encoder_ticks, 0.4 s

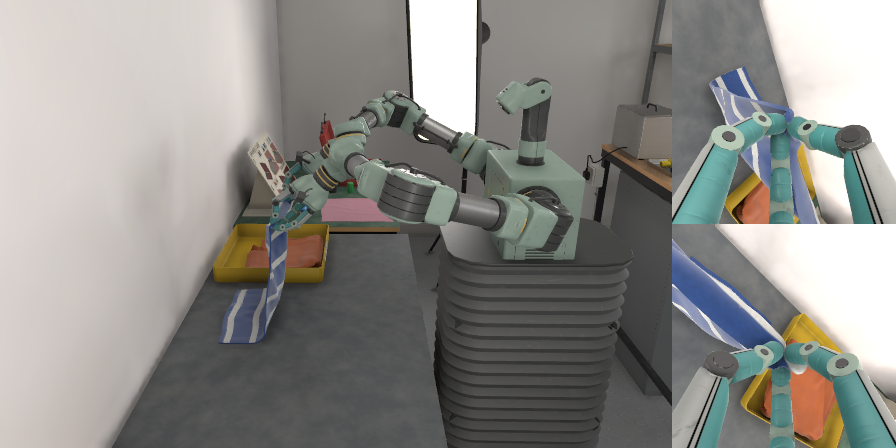R joints 118 26 -108 100 -135 82 -48, 648 -102 1035, 72 0 -69, 18 -97 19, 4, tips 0 -10 147, 7 6 146, -11 3 147. L joints 111 28 -97 100 -143 91 64, 649 111 1032, 72 0 -69, 67 26 70, 3, tips 0 12 146, 10 0 147, -3 -6 145. Torso joints 248. Base. Camera 438 1414 1542, 5 -93 -37, -100 -5 -2
3396,2340,824,3182,512,2976,1507,4,0,-10,147,7,6,146,-11,3,147,3311,2371,945,3189,422,3083,2780,3,0,12,146,10,0,147,-3,-6,145,248,0,0,2048

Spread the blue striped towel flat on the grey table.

3379,2364,816,3311,505,3026,1576,24,0,14,131,-19,-11,124,21,-12,123,3289,2400,934,3317,424,3136,2843,22,0,-9,133,-21,12,122,20,12,123,248,0,0,2048
